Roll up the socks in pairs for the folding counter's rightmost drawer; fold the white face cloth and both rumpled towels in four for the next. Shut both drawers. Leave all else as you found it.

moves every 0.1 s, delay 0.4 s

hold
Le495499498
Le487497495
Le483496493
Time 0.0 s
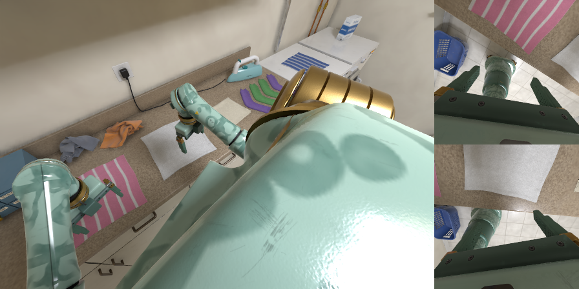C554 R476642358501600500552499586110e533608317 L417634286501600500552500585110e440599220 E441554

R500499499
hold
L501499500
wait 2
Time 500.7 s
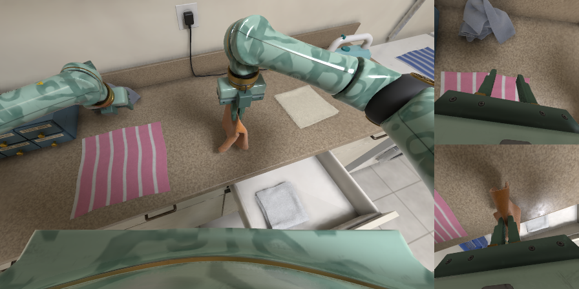C559 R515600334500600500599500517007e580555306 L418614358491587549599500517044e376556276 E500558

hold
hold
hold
hold
hold
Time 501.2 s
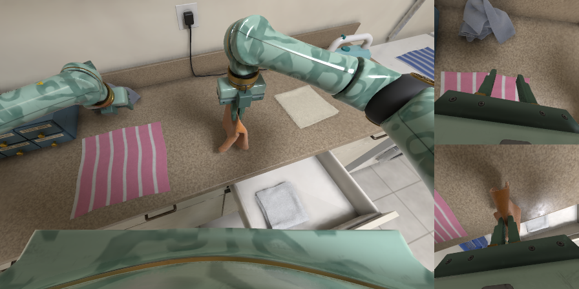C559 R515600334500600500599500517007e580555306 L418614358491587549599500517044e376556276 E500558

R506499498
R514499497500499500500
R523500496
R530500494500499500500
R535499493499498500500
R537499493e531502485
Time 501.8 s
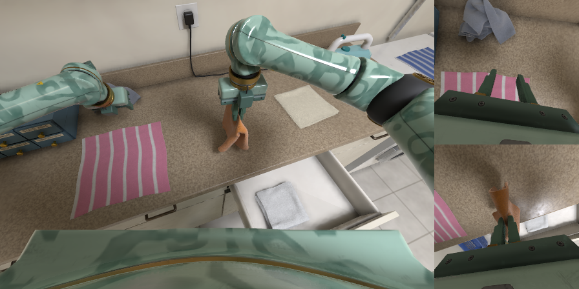C559 R518599334500600501599500517007e583555305 L418614358491587549599500517044e377556276 E500558

R538500493500498499500e530503483
R538500493e530502481
R538500493
R538499493499498500500
R539500492
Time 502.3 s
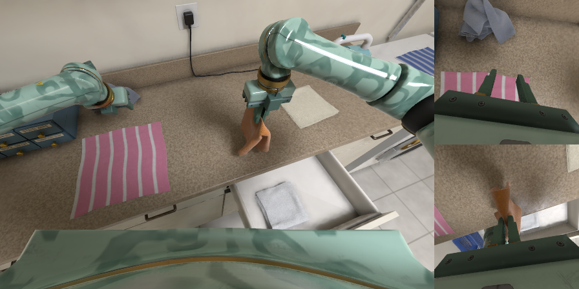C559 R535599331500600500598500520007e598556298 L418614358491587549599500517044e376556276 E500558

R539499493500498500500
R538499493
R538500493500498499500
R538500493e521499475
R538500493500498499500
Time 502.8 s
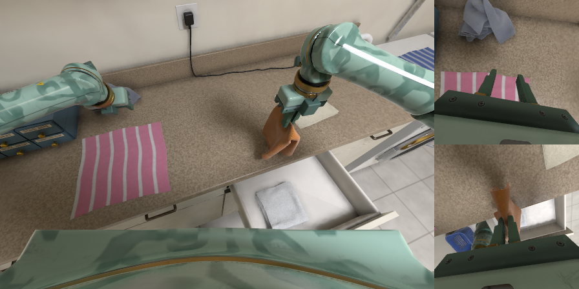C559 R555600327500600500598500522007e614555286 L418614358491587549599500517044e376556276 E500558

R538501493500498499500
R538501493500498499500
R539501492500498498500
R538501492500498498500
R538501493501498498500
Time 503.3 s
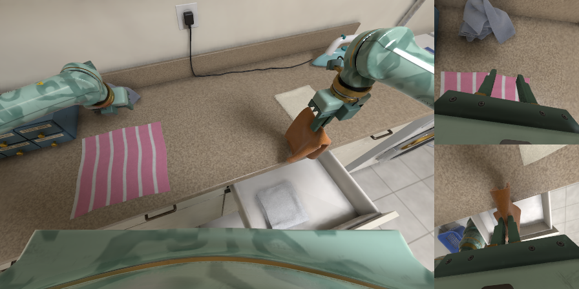C559 R575600323501600501597499525007e625553272 L418614358491587549599500517044e376556276 E500558

R538502493501498498500
R539502492500498498500
R538501492500498498500
R538501493501498498500
R538501493501498498500
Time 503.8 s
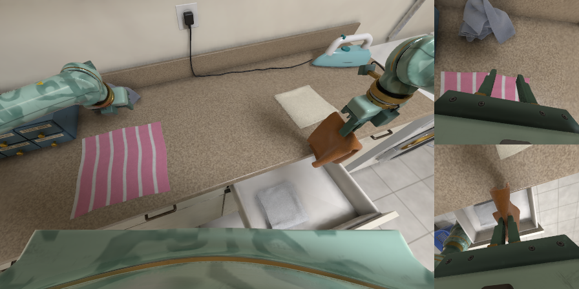C559 R595601319503600501596497528007e633549258 L418614358491587549599500517044e376556276 E500558

R539502493501498498500
R538503493500498499500
R537506496501498499500
R535510499501498498500
R534515501
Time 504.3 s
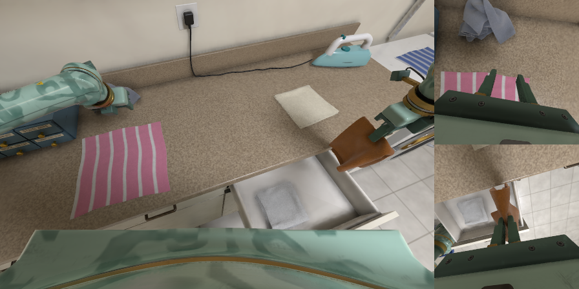C559 R615602315506600502595494531007e636542246 L418614358491587549599500517044e376556276 E500558

R533518503501500498500
R533519504501500498500
R532520505
R530521505501500498500
R528523505501500497500
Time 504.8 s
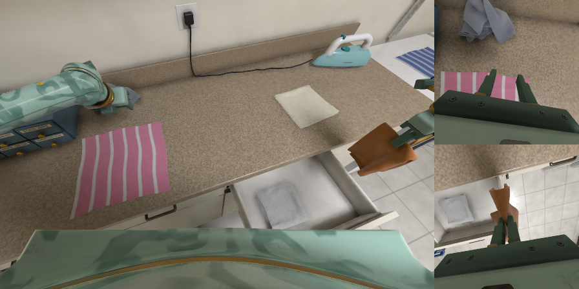C559 R634608315507600502594492532007e637540243 L418614358491587549599500517044e376556276 E500558

R522526504
R515530502501500497500
R508533501502500496500
R503536501502500496500
R500535501502499497500
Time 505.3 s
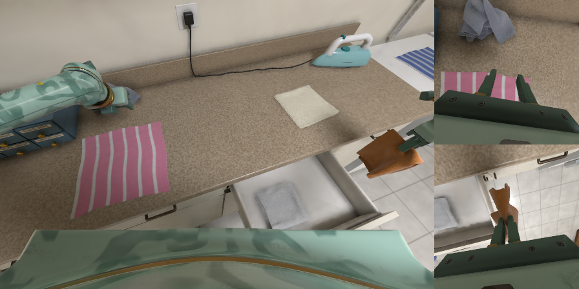C559 R649620317510599503594490532007e636545246 L418614358491587549599500517044e376556276 E500558

R499533500501499497500
R499526499501500497500
R499518500
R499508500
R499502500
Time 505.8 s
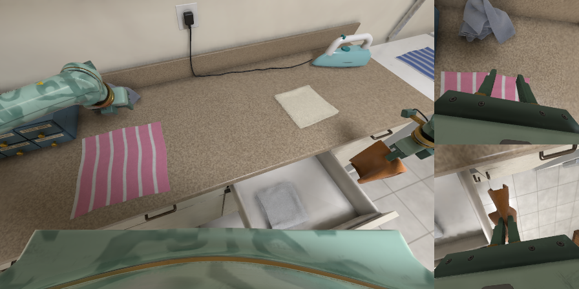C559 R651638317515599505593484533007e634553249 L418614358491587549599500517044e376556276 E500558

hold
hold
hold
hold
hold
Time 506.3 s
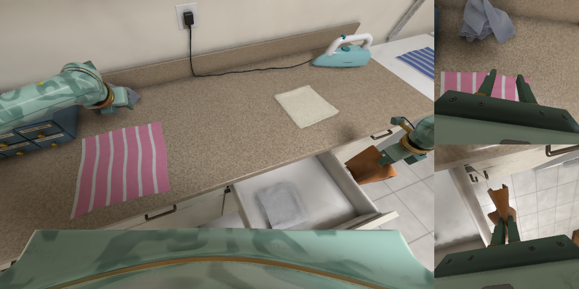C559 R651643317516599505593483532007e633556250 L418614358491587549599500517044e376556276 E500558

R498500499501500499500
R494501498501500498500
R490502496501500496500
R487503495502500495500
R484503493502500495500
R483503493502500496500
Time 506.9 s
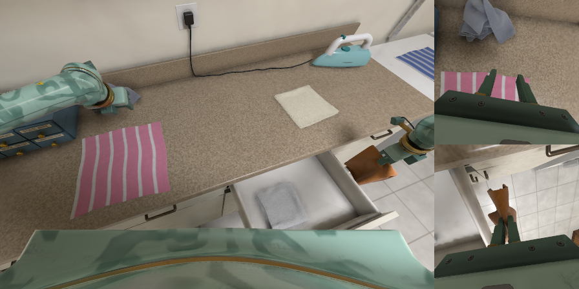C559 R650643317517598506593482532007e633555250 L418614358491587549599500517044e376556276 E500558

R483503493502500495500
R483504493502500495500
R483504493501500495500
R483504494501500495500
R483504494502500495500
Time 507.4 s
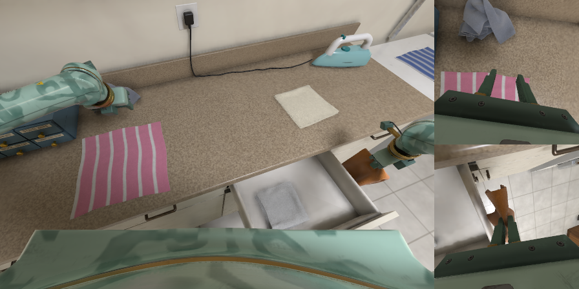C559 R643644314524597509591474531007e634554247 L418614358491587549599500517044e376556276 E500558

R483503493502500495500
R483503493502500494500
R483504493502500494500
R483505493502500495500
R483505494502500495500
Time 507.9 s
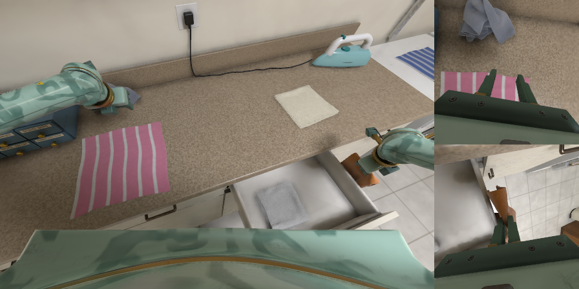C559 R634647311533594512589465530007e634556247 L418614358491587549599501517044e376556276 E500558

R483505494501500495500
R483506493501500495500
R484506493502500495500
R484506493502500495500
R483506494502500495500
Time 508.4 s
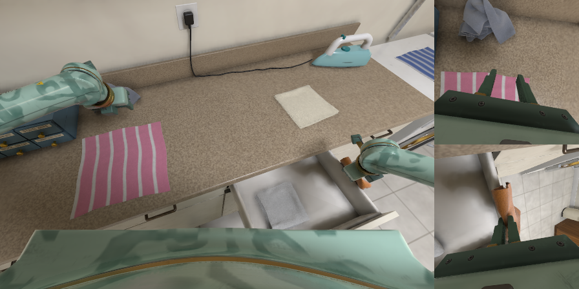C559 R625649308542590515585456529007e632561248 L418614358491587549599501517044e376556276 E500558

R483507494501500495500
R484508494501500496500
R485508494501500496500e493512505
R486510494501500496500
R486511495501500497500
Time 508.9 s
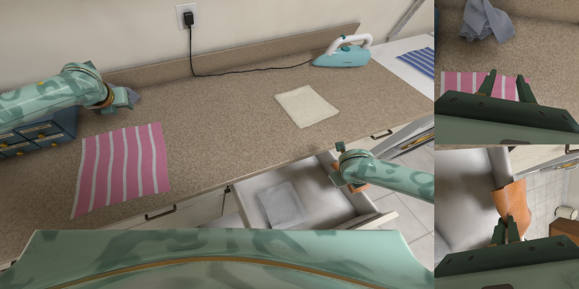C559 R616652305549585517581448528007e629568249 L418614358491587549599500517044e376556276 E500558

R487512494501500497500
R488510495
R491508496501500498500
R494505497
R497503498
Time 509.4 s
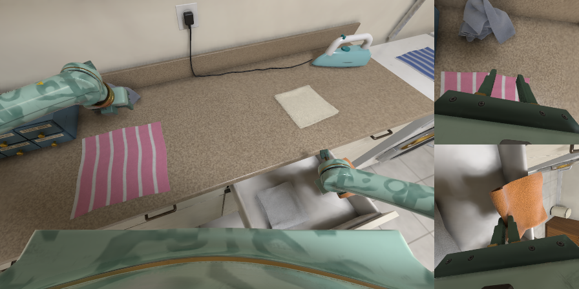C559 R609658302554582519578443527007e625575251 L418614358491587549599500517044e376556276 E500558

hold
R500500500
hold
hold
R500499500
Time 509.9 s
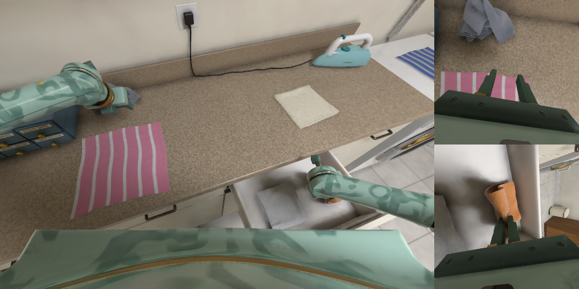C559 R605661300556581519577441526007e623578251 L418614358491587549599500517044e376556276 E500558

R499500500
R498502499
R496505498
R494508497
R493510497
R493512497
R492512497
R491512496500501499500
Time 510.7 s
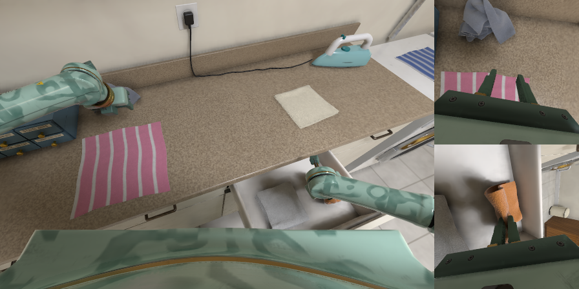C559 R604662300555581519577441526007e621580252 L418614358491587549599500517044e376556276 E500558

R491512496
R492512497
R492512497
R493513497
R493513497
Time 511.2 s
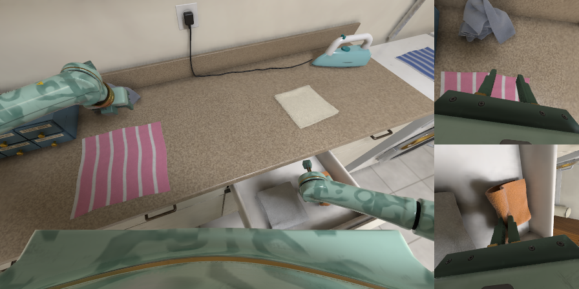C559 R600669298556581519576441526007e617585252 L418614358491587549599500517044e376556276 E500558

R494511497
R494509498
R496507498
R497505499500500501500
hold
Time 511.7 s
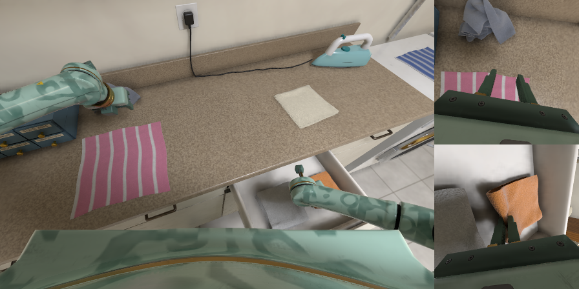C559 R596676297556581519576441526007e612590253 L418614358491587549599500517044e376556276 E500558

hold
hold
R497500498
R495499497500499501504
R494499497
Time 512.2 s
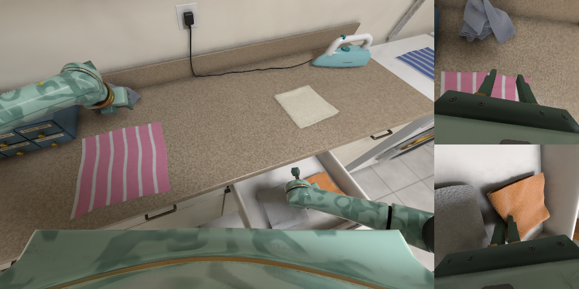C559 R594678297556581519576441526007e611591253 L418614358491587549599500517044e376556276 E500558

R494499498500500500510
R496499498500500500507
R498498499500500500507
R499496499
R497494499500500500509e501498503
R496494498
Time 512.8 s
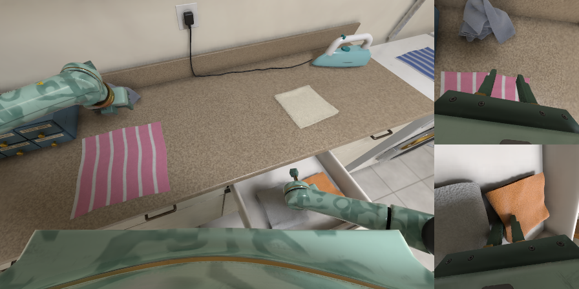C559 R592677296556581519577441526017e610592252 L418614358491587549599500517044e376556276 E500558

R495494498
R494494497
R494494498
R494494498
R494494498
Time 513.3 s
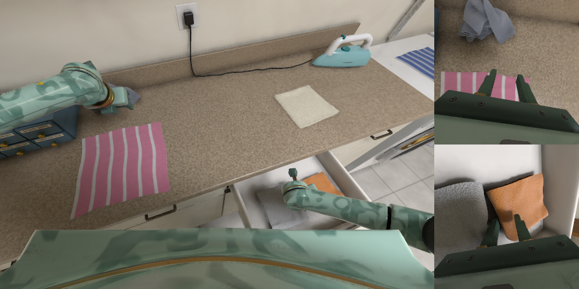C559 R590675295556581519576441526033e611591252 L418614358491587549599500517044e376556276 E500558

R496496498
hold
hold
hold
R498493499499500502503
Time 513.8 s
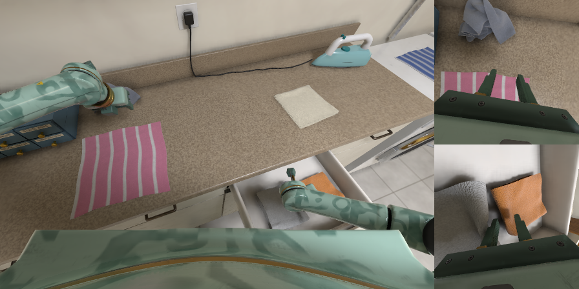C559 R587672294555581519577441526033e611592252 L418614358491587549599500517044e376556276 E500558

R496485499498500504505
R495476499498500507500
R495469500497500509500
R498464502496499511500
R502461506495498512500
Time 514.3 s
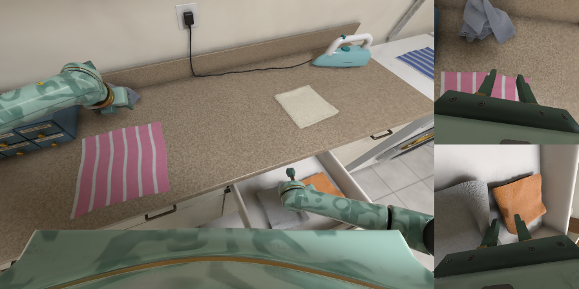C559 R586670294554582519578443527038e612590252 L418614358491587549599500517044e376556276 E500558

R506460509495498512500
R508459511495498513503
R509459512495498513500
R508459511494498513500
R508461510495498512500
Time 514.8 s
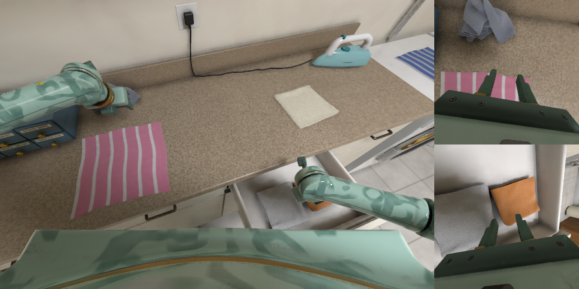C559 R585653295538592514586460531038e623577251 L418614358491587549599500517044e376556276 E500558

R507464510496498511500
R506472508496499509500
R504480505497499507500
R502490503
hold
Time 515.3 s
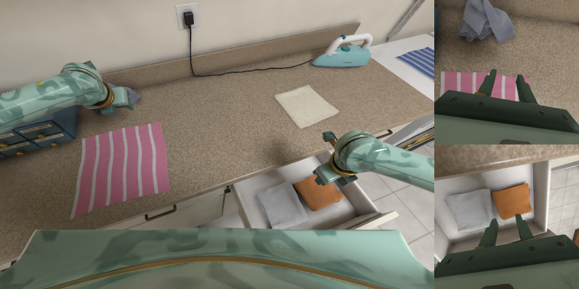C559 R590632300516598507591483537041e633559249 L418614358491587549599500517044e376556276 E500558

hold
hold
hold
L498502505501500500500
L495504511502499500500
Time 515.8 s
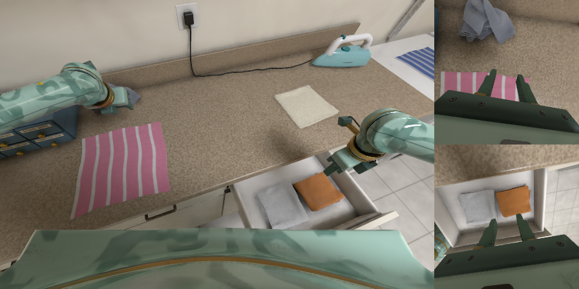C559 R591625303508600503592491539041e634555248 L418614358491587549599500517044e376556276 E500558

L491507519503498501500
L489510525504498501497
L487512529505498501500
L486512531506497501500
L485512532506497501500
L485512532505497501496
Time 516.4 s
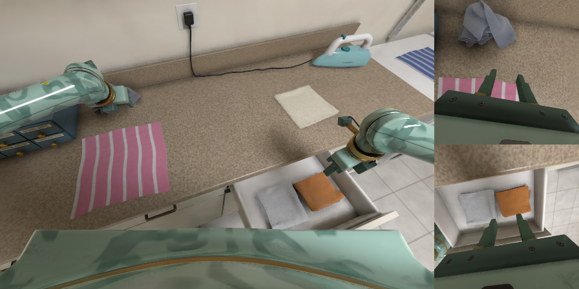C559 R591625303508600503592491539041e634555248 L414617366490585552598501519041e379559278 E500558

L486512531505497501500
L488510528505498501500
L490508522505498501500
L493505515
L496502507
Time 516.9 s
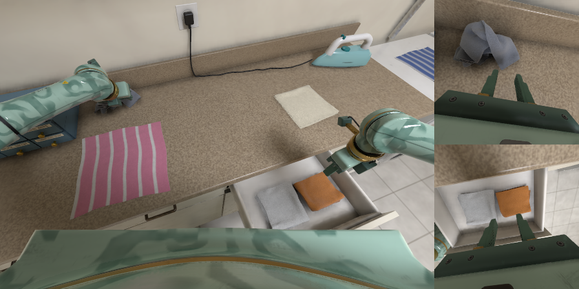C559 R591625303508600503592491539041e634555248 L407624382486580559597500524037e387563285 E500558

hold
hold
L500500500
hold
hold
